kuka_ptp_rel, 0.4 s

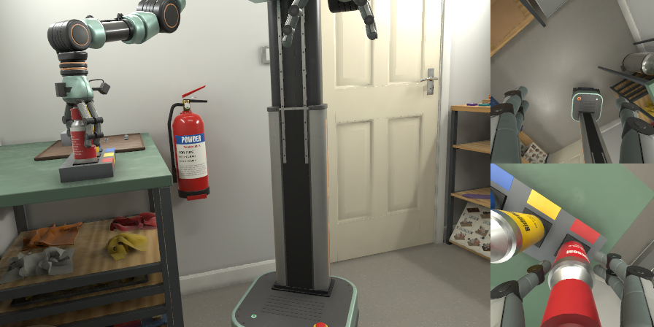R joints 38 11 42 8 -80 -81, 595 -347 952, 1 -1 -100, 30 95 0, 63, tips 0 -41 146, 12 39 147, -12 40 147. L joints 39 -1 76 -1 -115 90, 593 235 1134, 0 0 -100, 0 -100 0, 126, tips 0 75 145, 12 -74 147, -12 -74 147. Torso joints 944. Base. Camera 1331 357 1058, -91 -36 -20, -36 93 -6

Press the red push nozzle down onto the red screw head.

R: PTP_REL {A1 -1.52, A2 0.25, A3 5.42, A4 0.24, A5 -3.88, A6 0.58}
R: GRIP(63.7)
L: PTP_REL {A1 0.06, A2 0.11, A3 -0.06, A4 0.14, A5 -0.01, A6 -0.01}
